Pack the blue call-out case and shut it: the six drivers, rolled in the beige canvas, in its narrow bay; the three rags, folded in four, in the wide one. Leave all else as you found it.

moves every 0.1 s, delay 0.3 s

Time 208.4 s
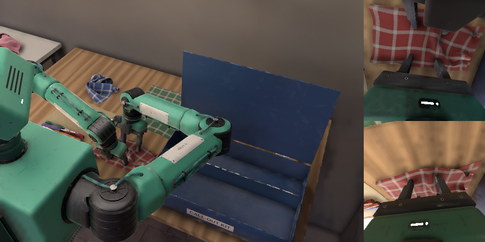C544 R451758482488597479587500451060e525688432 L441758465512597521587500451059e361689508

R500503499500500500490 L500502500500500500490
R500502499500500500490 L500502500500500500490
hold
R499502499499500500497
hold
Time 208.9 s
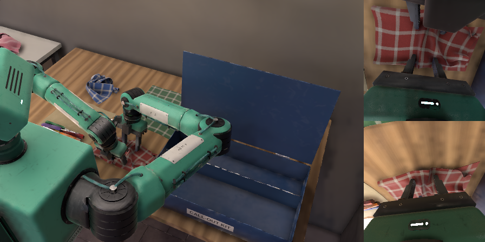C544 R451758482488597479587500451050e525688432 L441758465512597521587500451044e361689508

hold
R500502498500500500490 L499502499500500500490
R500502499500500500490 L499502499500500500490
R500502499500500500490 L499502499500500500490
hold
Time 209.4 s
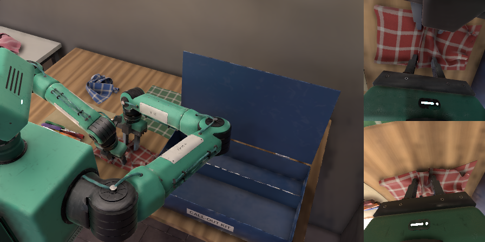C544 R451758482489597478587499451038e525688432 L441758465512597521587500451039e361689508

hold
R500503498
R500503498500500500490 L500502499500500500490
R500502498500500500490 L500502500500500500490
R500502499500500500495 L499502499499500500494
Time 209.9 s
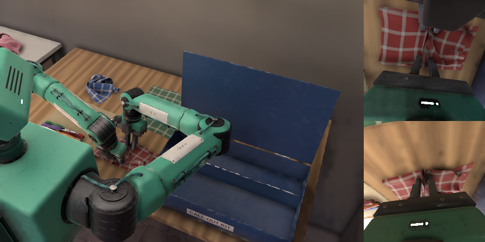C544 R451758482488597479587500451020e525688432 L441758465512597521587500451021e361689508

R500502499500500500495 L499502499499500500494
R500503499500500500495
L499502499500500501500
R500502499
L500503499500500500490
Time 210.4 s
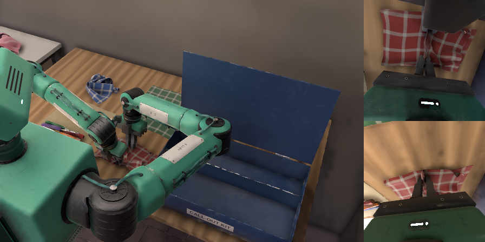C544 R451758482488597479587500451011e525688432 L441758465513597521587499451006e361689509

hold
R501503499 L499502499
hold
R501503499499500500490
hold
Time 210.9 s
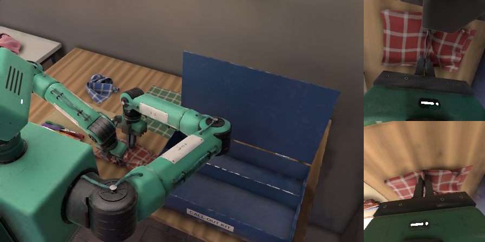C544 R451758482488597479587500451006e525688432 L442758466513597522587500450004e361689508

R501502499 L499503499
hold
R501503499
hold
L499502499
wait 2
R501498498 L499498499
R501493498 L499493499
R500486499 L499485499
R499479499 L499479498
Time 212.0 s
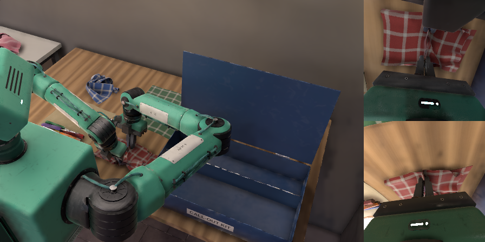C544 R451758482488597478587500451005e525689432 L441758466513597522587499450004e361689508

R499474499 L499474498
R500470499 L500471499
R500469499 L500469499e501482502
R499470498 L500470498e501482502
R499470497 L500470496e503483501
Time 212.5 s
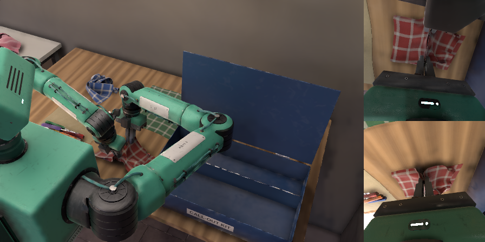C544 R451749482488597478587500451005e526684432 L441748466513597521587499451004e361685509

R499470496 L500470495
R499470494500499500500 L500470493500499500500
R499470492 L499470492500498501500
R499471491500498500500 L499470491
R498471491 L499471490500498500500
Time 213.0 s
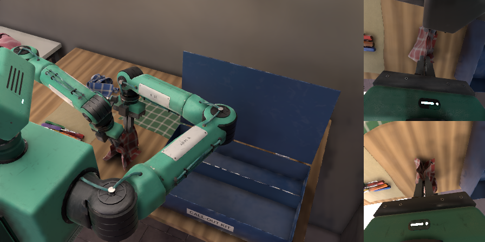C544 R451733481488597478587500451005e527676432 L441732464513597521587500451004e362675510

R498471490500498500500 L499471489
R498470490500498500500 L499471489499498500500
R498471490500498500500 L500471489
R498472490 L499472489500498500500
R498475491500499500500 L499475490
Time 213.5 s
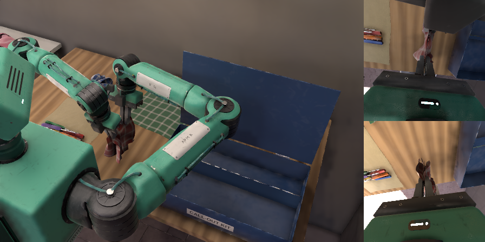C544 R450717477489597478589500454005e529668431 L441717460512597522589500454004e366666510

R499479492500498499500 L499479492500499500500e504484497
R499484494 L500483494500499500500e501483498
R499488496 L500487495500499500500e501487498
R499493497 L499493497e499493499
hold
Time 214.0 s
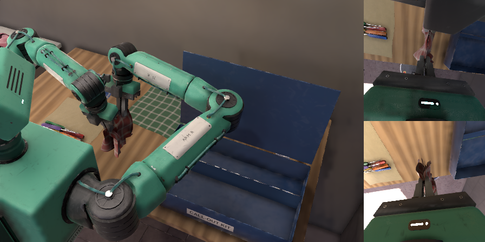C544 R450705472490597478590499456005e529661430 L441704455511597522590500456004e369657508

hold
hold
hold
hold
hold
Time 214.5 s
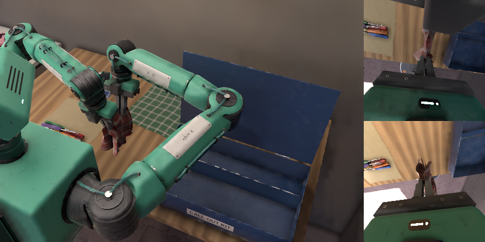C544 R449702472490597478590499456005e529660430 L441702454511597522590500457004e369652508

hold
hold
hold
hold
B500497500
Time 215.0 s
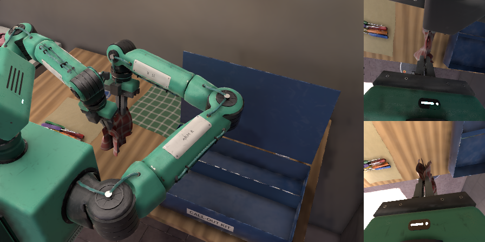C544 R449703472490597478590499456005e529660430 L441702454511597522590500457004e369652508

B500490500
B499481500
B499471500
B499461499
R502498498 B499453499
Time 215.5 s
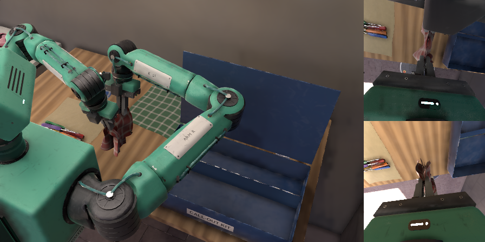C544 R451703471490597478590499456005e531660429 L442702454511597522590499457004e371652507

B498447500
B498441500
B498437500
B498434500
B498432499
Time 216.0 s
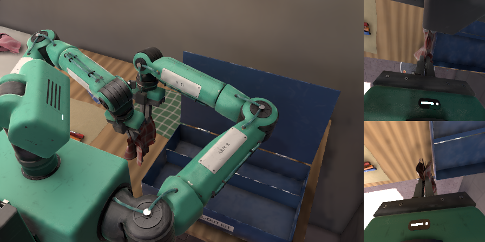C544 R473703459490597478590499456005e550660419 L465702442511597522590500456004e391652497

B498432499
B499433499
B499436500
B498440500
B498446499
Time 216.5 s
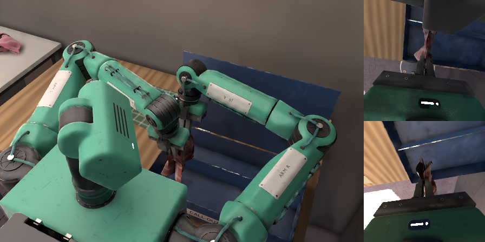C544 R506702442490597478590499456005e582660402 L498702425511597522590500456004e423652480

B499453499
B499460500
B499469500
B499478500
B500488500
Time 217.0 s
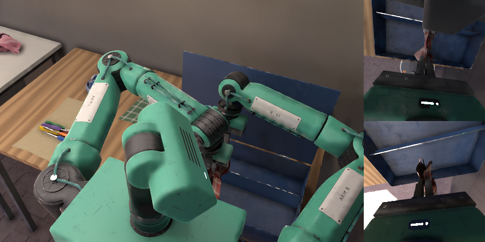C544 R533702428490597478590500456005e611660388 L525702411511597522590500456004e451652466

hold
hold
hold
hold
hold
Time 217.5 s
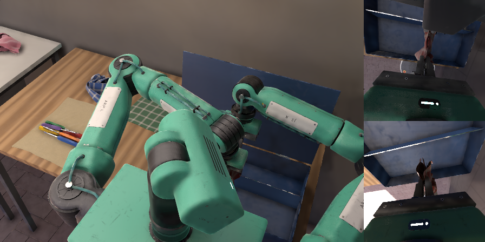C544 R540702425490597478590499456005e620660383 L531702407511597522590500456004e460652461

hold
hold
hold
hold
hold
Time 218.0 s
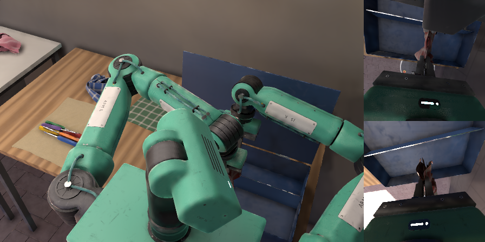C544 R540702425490597478590499456005e620660383 L531702408511597522590500456004e460652461

hold
hold
hold
hold
hold
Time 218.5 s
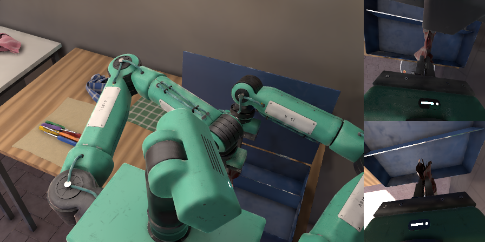C544 R540702425490597478590499456005e620660383 L531702408511597522590500456004e460652461

hold
hold
hold
hold
hold
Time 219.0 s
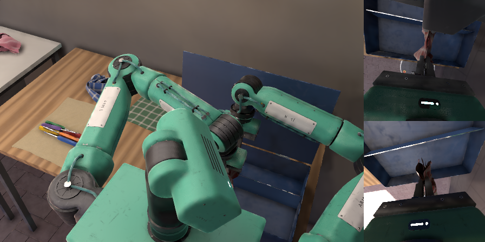C544 R540702425490597478590499456005e620660383 L531702408511597522590500456004e460652461

hold
hold
hold
hold
R499502499 L499502499
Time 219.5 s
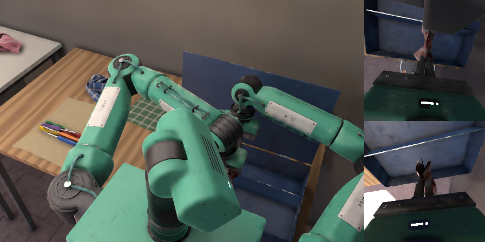C544 R540702425490597478590499456005e620660383 L531702408511597522590500456004e460652461

R499506499 L498507499
R498511499 L498511499
R497514500 L498514499
R497518500 L497518499
R497521500 L497521499
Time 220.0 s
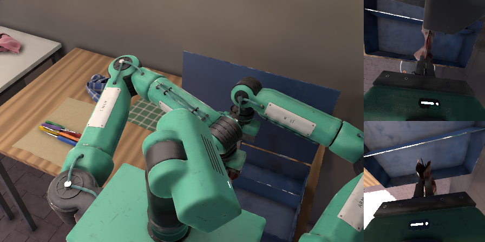C544 R540705425490597478590499456005e620660383 L531704408511597522590500456004e460654461

R497523499 L497523499500499500500
R497523499 L497523499
R499523499 L498523499
R501522499 L501522498
R503522497500499500500 L503522497
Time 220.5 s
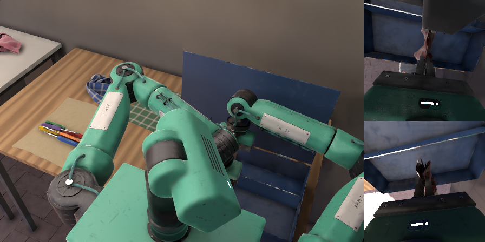C544 R538716425490597478590499456005e619666384 L530716408511597522590500457004e460660462

R506520496 L506521496
R509519495 L509518495
R512516494 L512515493
R516512492 L516512492
R518509491 L518510490e522506493
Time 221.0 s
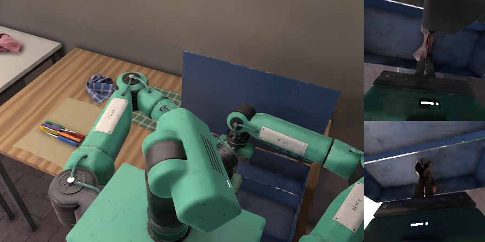C544 R540729424490597478590499457005e620673383 L531729407511597522590500457004e462669462

R520508490 L519508490
R520508490 L520507490
R520508490 L520508490
R520508490 L519508490
R519508490 L519509490
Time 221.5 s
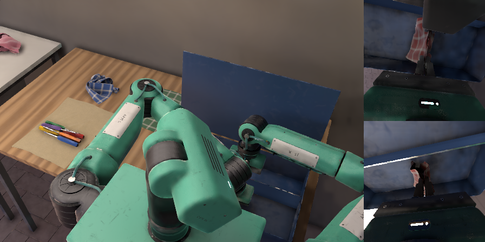C544 R550736419490597478590499457005e627677376 L541735402510597522590500457004e472673459

R519509491 L519509490
R519509491 L519509490
R519509491 L519509490
R519510490 L519509490
R519510490 L519509490
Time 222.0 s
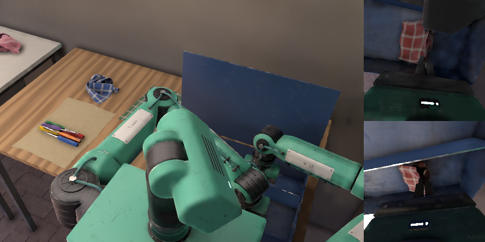C544 R561742414490597478590499457005e634680366 L552741397510597522590500457004e484678454

R519508491 L518509491e517505489
R519508491 L518509491
R519509491 L519509490
R519509491 L519508490
R517507492e507500485 L516507491
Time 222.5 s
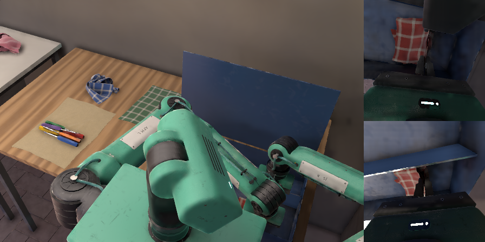C544 R572747409490597478590499457005e640682356 L563747392510597522590500457004e494681448

R513505493 L513506493
R499499500 L496496500
R499499500 L490493503
hold
hold
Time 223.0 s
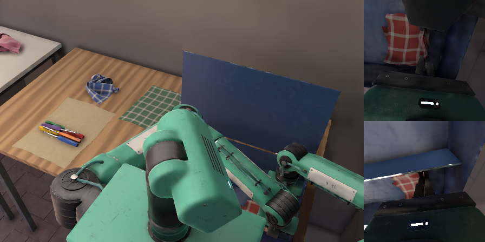C544 R578751406490597478590499457005e643683349 L572752388511597522590500457004e502685441

hold
R499498500500500500540 L499498499500500500540
R499498500500500500540 L499498499500500500540
R499499499500500500540 L499498500500500500540
R499499499500500500534 L499499500500500500539
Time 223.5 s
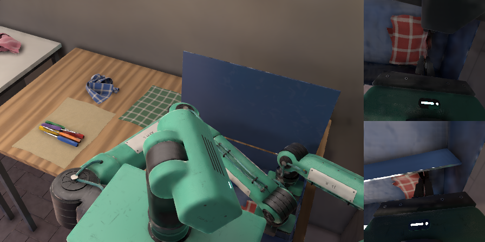C544 R578751406490597478590499457006e643683349 L569750388511597522590500457004e500684443

hold
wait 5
L498498500
hold
hold
R499497500 L499497499
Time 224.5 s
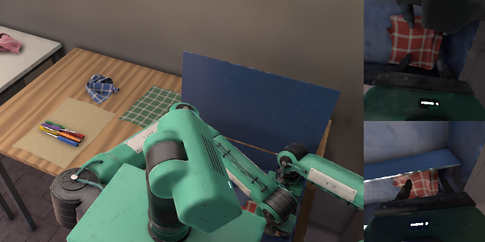C544 R578751406490597478590499457070e643683349 L569750388511597522590500457070e500684443

R498491500 L498491499
R498483500 L498483499
R498473501 L497473500
R497466501 L496465499
R496463501 L495462499e499479503
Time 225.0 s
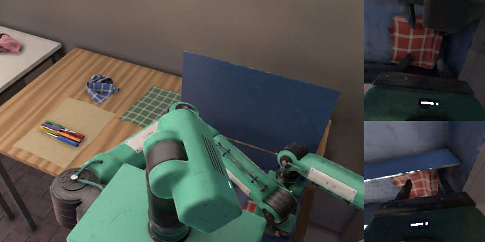C544 R578750406490597478590499457070e643682349 L569749388511597522590500457070e500684443

R494464502 L493463500
R489467505 L486467500
R482470507 L479471501
R476473508 L473475501
R475476509e489488522 L472477501
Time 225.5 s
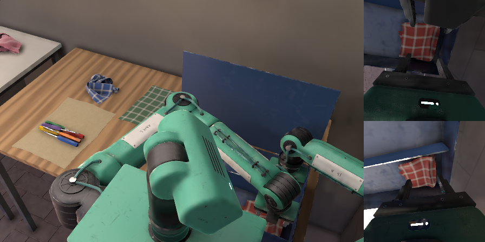C544 R576733407490597478590500457070e643675350 L567732388511597522590500457070e499674445

R479481507 L477481499
R485486504 L483487499
R492493502 L491493499
R497497501 L497497500
hold
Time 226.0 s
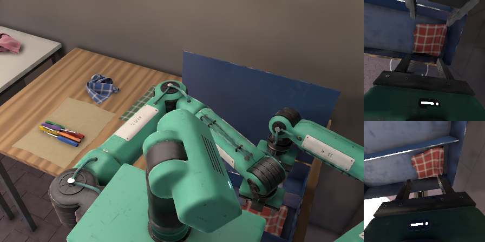C544 R566720412490597478590499457070e638669360 L555719389511597522590500457070e492668450

hold
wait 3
R498499500
hold
hold
hold
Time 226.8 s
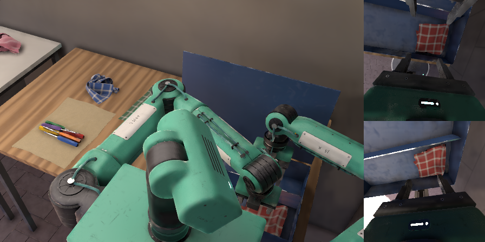C544 R564718412490597478590499457070e637668362 L553718389510597522590500457070e491667451

B500502500
B500509500
B501518500
B501528501
B501537501
R497498500 B501546501
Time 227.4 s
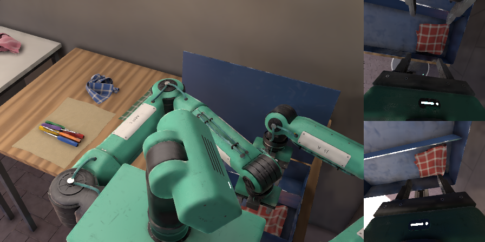C544 R563719413490597478590500457070e636668363 L552718390510597522590500457070e489667451

B502552501
B502558501
B502562501
B502566501
B503567502
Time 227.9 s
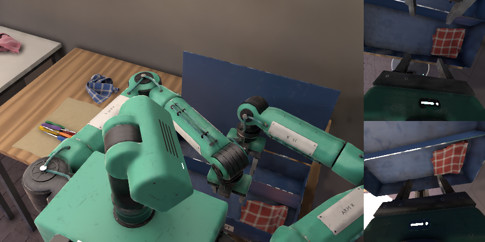C544 R543719423490597478590500457070e616668374 L532718400510597522590500457070e469667461

B503568502
B502567501
B502565501
B502561501
B502556501
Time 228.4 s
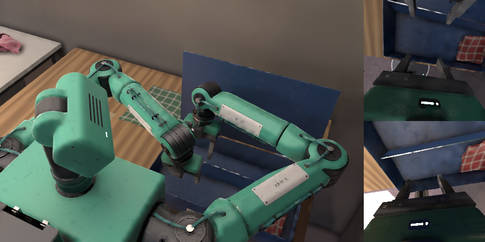C544 R511718441490597478591499458070e585668391 L500718417510597522591500458070e437667478

B501550501
B501543501
B501534501
B501525501
B501515501
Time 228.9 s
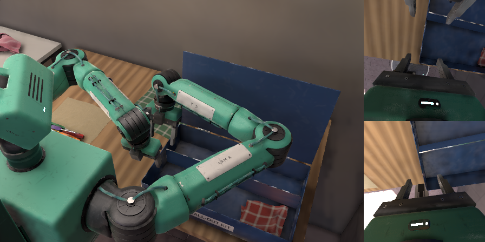C544 R482719456490597477591499458070e556668406 L471718433510597522591500458070e408667493

B500506500
hold
hold
hold
hold
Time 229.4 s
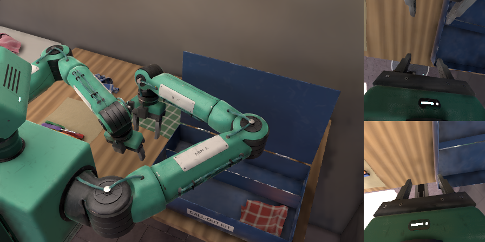C544 R470719462490597477591499458070e545668412 L460718438510597522591500458070e397667498

hold
hold
hold
R500499501501498500497 L494499503499502500500
R501500504502495500500 L488499507498505501495
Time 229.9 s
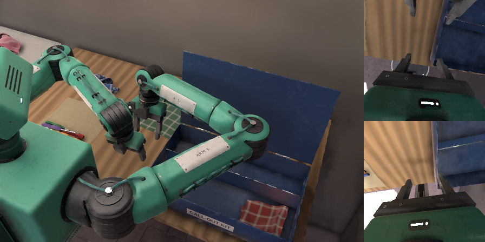C544 R471719461490597478591499458070e545668412 L461718438510597522591500458070e397667498

R502500507504493499500 L482500510497507502500
R503500508505491499493 L477500513497509503496
R504501510506489500500 L472500517496512504500
R505502511507487500496 L468500520495514504495
R505502512507486499500 L466501521495515504500
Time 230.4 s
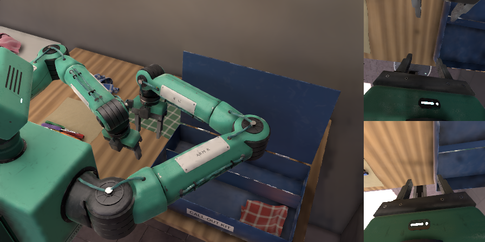C544 R472719463492598480593500464067e545668412 L456718441510598519588500452065e392668501

R504502512506485499500 L466501521495515504496
R503502511505485499500 L467501521495515505500
R502502510504485498500 L468500521495515505497
R501502509504485497500 L473501522496515504500
R501502509503485497497 L479502523498515503500
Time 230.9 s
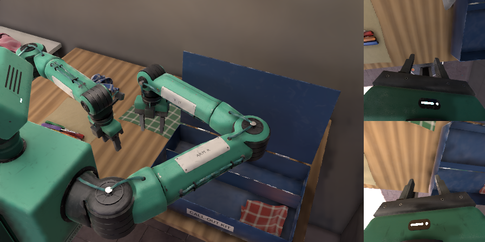C544 R475721469496599490599503488056e545669412 L440719452506599508572501431053e368672509

R501501509503485498500 L489502524500515502500
R501501509503485498500 L497502525502516502500
R500502508503485498500 L502503526504516501500e491497500
R500502508502485498500 L504503527504516500500
R501501508502484497500 L504503527504516500500
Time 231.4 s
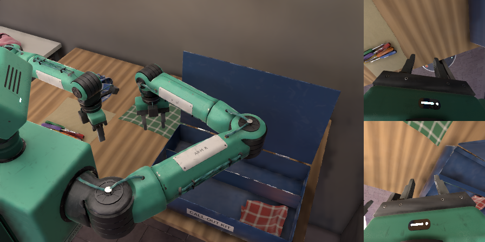C544 R477723475502600496599499517053e544669414 L428720465501600501550501413050e349674511

R500501509503484497497 L504503526504516500500
R500502509503485498500 L504503526504516500500
R500502509503485498500e498499503 L504503526504516500497
R500502509503485498500 L504503527504516500500
R500501509503485498500 L504503526504516500500
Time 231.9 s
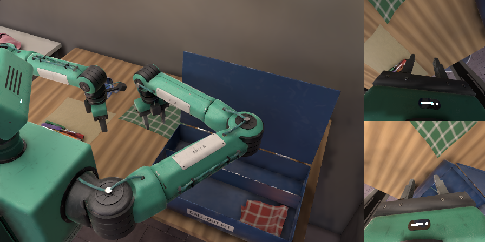C544 R477724480507600502589493545050e542670416 L430723480501600508521507402050e344673511

R500502508502485497500 L505503526504516500500
R500501508503485497497 L505503526504516500500
R500501509503485498500 L504503526504516500500
R501502509503484498500 L504503526504515500500
R500503509503485498500 L505504527503515500500
